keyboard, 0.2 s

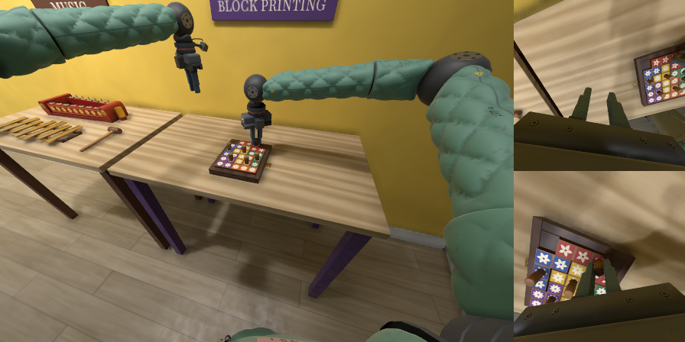R -2 385 631, 0 100 0, 94 1 34, 17. L -252 209 744, 0 100 0, 67 0 -74, 30. Camera 441, 0 66 75, 100 0 0

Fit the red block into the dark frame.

R> z13
